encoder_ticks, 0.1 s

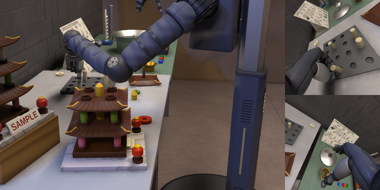R joints 95 84 -74 131 -102 79 -135, 438 -319 316, 0 0 -100, 100 5 0, 96, tips 15 -12 123, 21 106 124, 4 106 125, -13 107 122, -28 104 102. L joints 43 27 -39 82 63 -71 -30, 596 121 65, 0 0 -100, -50 86 0, 7, tips 15 -30 124, 16 -60 125, 6 -44 71, -10 -40 63, -21 -39 57. Torso joints 672. Base. Camera -232 1452 540, 35 -87 -34, -93 -37 0
3126,3002,1211,3535,892,2947,511,96,15,-12,123,21,106,124,4,106,125,-13,107,122,-28,104,102,2538,2351,1602,2980,2760,1243,1704,7,15,-30,124,16,-60,125,6,-44,71,-10,-40,63,-21,-39,57,672,0,0,2048

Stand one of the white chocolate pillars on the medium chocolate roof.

3127,3002,1212,3534,893,2949,511,96,15,-12,123,21,106,124,4,106,125,-13,107,122,-28,104,102,2516,2324,1654,2984,2726,1207,1689,0,15,-38,122,16,-54,123,6,-44,69,-10,-40,61,-20,-39,54,672,0,0,2048
